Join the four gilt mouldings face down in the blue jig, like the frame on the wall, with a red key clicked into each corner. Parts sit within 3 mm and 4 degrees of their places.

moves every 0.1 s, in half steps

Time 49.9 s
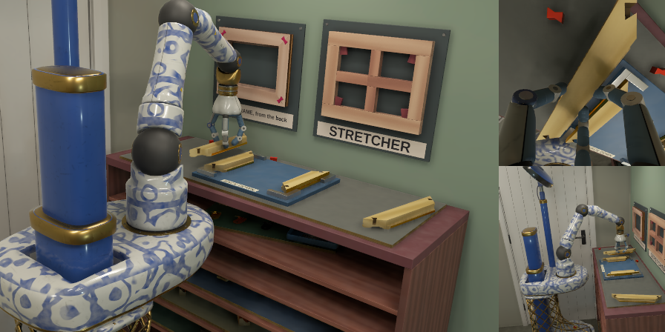C518 R493611663501600500584499446040t500467646i520515645m480515644e462519594

R519472441498456499500t500521493i490483493m509485494
R525486422498442499500
R528496412498434499500
R529498411498432499500t500522492i491484493m507485494
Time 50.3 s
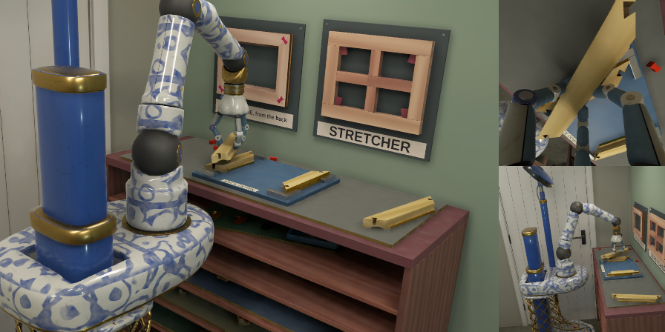C518 R499609646501600500599499489040t500466647i520514645m480514644e464512581

R529498411497432501500
R527498410497432501500i492483494m507485495
R529500411498432499500
R529500411498432499500i493483494m506485495
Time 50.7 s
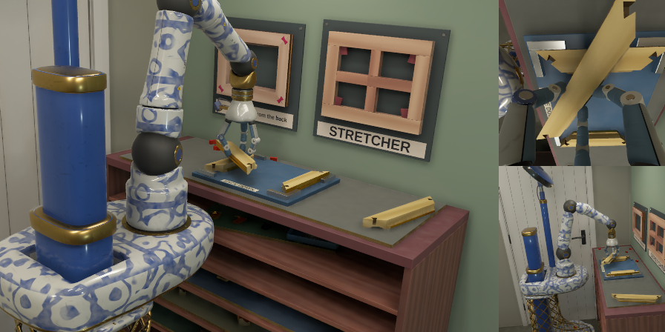C518 R505609626501600500592499540040t500466647i521514645m480514645e465508567

R528498412498434499500
R528498414498436499500i494483494m505485495
R521502433498450499500
R515508454497464501500i495483494m504485495
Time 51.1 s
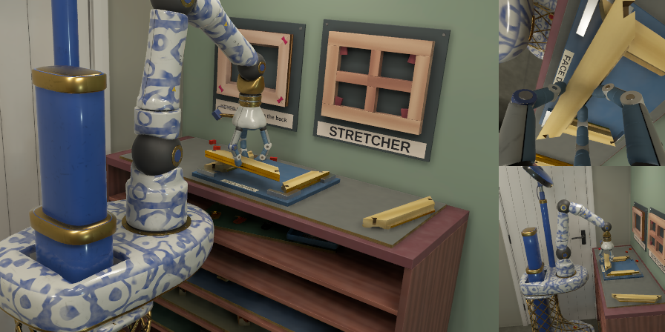C518 R510609609501600501566498575040t500465647i521513645m479513645e463506556

R510510476497482501500
R504510493498494499500t500523491m503484495
R500508500
hold
